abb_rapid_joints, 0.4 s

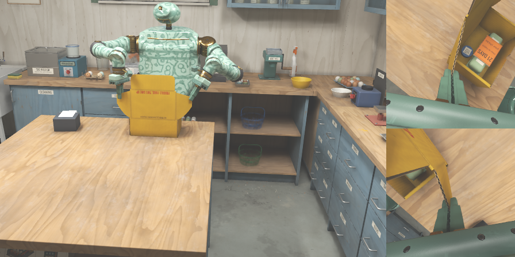R joints 97 29 -91 71 127 -110 13, 576 -195 208, 1 1 -100, 90 -43 1, 2. L joints 64 37 -43 88 108 -99 2, 576 175 211, 25 -51 -82, -91 -42 -1, 2. Torso joints 380. Base. Camera 2509 286 764, -94 -5 -35, -6 100 2
T_ROB_R: MoveAbsJ [97.2,28.8,-90.6,70.6,126.7,-109.7,12.7], vmax, fine, tool0;
T_ROB_R: g_MoveTo 2.0;
T_ROB_L: MoveAbsJ [63.6,36.7,-42.8,87.5,108.4,-99.1,1.9], vmax, fine, tool0;
T_ROB_L: g_MoveTo 1.8;
Set_torso [380.0];
Set_base [0.0,0.0,0.0];

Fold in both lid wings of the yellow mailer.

T_ROB_R: MoveAbsJ [102.5,28.6,-99.5,79.4,129.6,-102.6,56.3], vmax, fine, tool0;
T_ROB_R: g_MoveTo 0.0;
T_ROB_L: MoveAbsJ [61.5,37.6,-51.2,112.3,82.4,-101.4,62.5], vmax, fine, tool0;
T_ROB_L: g_MoveTo 0.2;
Set_base [0.0,0.1,0.0];
